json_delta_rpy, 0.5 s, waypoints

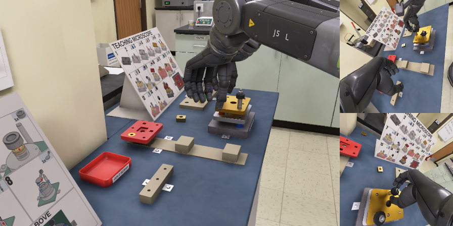R 462 0 130, 0 0 -100, 91 -42 0, 31, tips 15 24 124, 24 70 126, 6 70 126, -10 41 64, -22 39 56. L 419 299 202, 0 0 -100, -71 71 0, 36, tips 15 -21 124, 21 -72 125, 4 -72 125, -12 -73 122, -27 -75 109. Base. Camera 265 906 439, 36 -85 -40, -92 -38 -2

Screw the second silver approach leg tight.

{"right": {"position": {"x": -0.8, "y": -0.4, "z": 0.2}, "rotation": {"roll": 0.2, "pitch": 0.3, "yaw": 56.8}, "grip": 0.33, "thumb": {"thumb_x": 0.2, "thumb_y": 0.0, "thumb_z": 0.0}, "index": {"index_x": 0.0, "index_y": 0.1, "index_z": 0.0}, "middle": {"middle_x": 0.0, "middle_y": 0.3, "middle_z": 0.1}, "ring": {"ring_x": 0.0, "ring_y": -0.6, "ring_z": 1.9}, "little": {"little_x": 1.0, "little_y": 0.2, "little_z": 2.8}}, "left": {"position": {"x": 0.0, "y": -0.1, "z": 0.5}, "thumb": {"thumb_x": 0.0, "thumb_y": -0.1, "thumb_z": 0.0}, "index": {"index_x": 0.0, "index_y": 0.4, "index_z": 0.1}, "middle": {"middle_x": 0.1, "middle_y": 0.7, "middle_z": 0.0}, "ring": {"ring_x": 0.0, "ring_y": -0.1, "ring_z": 0.0}, "little": {"little_x": 0.1, "little_y": 0.1, "little_z": 0.0}}, "base": {"forward": 0.1, "left": -0.1, "turn_left": 0.0}}
